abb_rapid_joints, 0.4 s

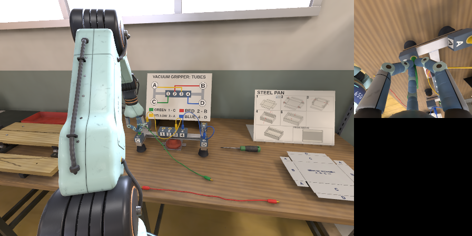R joints -18 35 90 -6 49 71, 530 157 138, 4 -4 -100, 64 -77 5, 4, tips 0 -7 145, 12 6 146, -10 3 145. Torso joints 316. Base. Camera -146 -159 578, 87 14 -47, 14 -99 -3
MoveAbsJ [-17.7,35.1,90.2,-5.6,49.3,71.3], vmax, fine, tool0;
g_MoveTo 4.2;
Set_thumb [0.0,-7.3,144.9];
Set_index [11.6,5.8,145.6];
Set_middle [-9.5,3.0,145.3];
Set_torso [316.0];
Set_base [0.0,0.0,0.0];

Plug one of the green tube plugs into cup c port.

MoveAbsJ [-17.6,35.1,90.3,-5.5,49.4,71.3], vmax, fine, tool0;
g_MoveTo 26.3;
Set_thumb [0.0,-21.7,146.9];
Set_index [19.2,11.2,146.9];
Set_middle [-19.1,11.3,146.9];
